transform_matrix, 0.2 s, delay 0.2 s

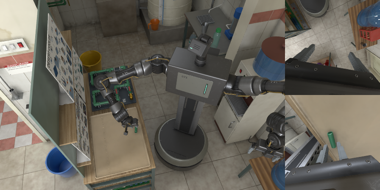R 347 -335 54, -28 16 -95, 35 -90 -26, 29. L 419 446 399, 0 0 -100, 0 100 0, 110. Camera 1038 70 1549, -53 -25 -81, -38 92 -3
right matrix: 0.893 0.349 -0.284 0.347 0.403 -0.901 0.160 -0.335 -0.200 -0.257 -0.945 0.054; gripper: 0.029
left matrix: -1.000 0.000 0.000 0.419 0.000 1.000 0.000 0.446 0.000 0.000 -1.000 0.399; gripper: 0.110

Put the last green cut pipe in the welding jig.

right matrix: 0.894 0.350 -0.281 0.344 0.403 -0.902 0.158 -0.329 -0.198 -0.254 -0.947 0.029
